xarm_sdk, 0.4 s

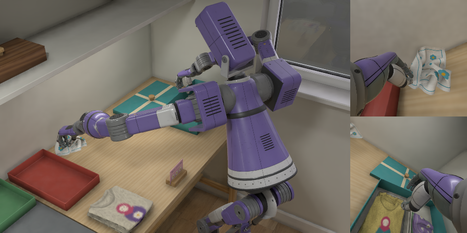R 544 -33 183, 5 2 -100, 94 33 5, 44, tips 15 18 124, 21 76 125, 4 77 125, -12 77 122. L 570 593 55, 15 14 -98, -74 -64 -20, 0, tips 14 -41 124, 22 -54 126, 4 -53 126, -13 -55 122. Base. Camera -1077 965 1281, 72 -42 -55, -51 -86 0
right.set_servo_cartesian([543.6, -33.0, 183.1, 177.0, 0.1, 109.4])
right.set_gripper_position(390)
right.move_thumb(15.4, 17.6, 123.7)
right.move_index(20.6, 76.4, 125.1)
right.move_middle(4.2, 77.0, 124.8)
right.move_ring(-12.4, 77.5, 121.7)
left.set_servo_cartesian([569.7, 593.2, 55.2, -168.2, 0.2, -48.8])
left.set_gripper_position(0)
left.move_thumb(14.1, -40.7, 123.9)
left.move_index(22.1, -54.0, 125.9)
left.move_middle(3.8, -53.2, 125.5)
left.move_ring(-12.8, -54.8, 122.2)
base.move(0.0, 0.0, 0.0)

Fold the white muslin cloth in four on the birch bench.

right.set_gripper_position(389)
right.move_thumb(15.5, 17.4, 123.7)
right.move_middle(4.2, 77.1, 124.8)
right.move_ring(-12.4, 76.8, 121.7)
left.set_servo_cartesian([584.4, 606.1, 53.2, -174.3, 0.0, -53.5])
left.set_gripper_position(380)
left.move_thumb(14.2, -17.4, 124.4)
left.move_index(21.2, -75.9, 125.9)
left.move_middle(3.9, -75.3, 125.1)
left.move_ring(-12.7, -75.4, 121.7)
base.move(0.2, -0.1, 0.0)
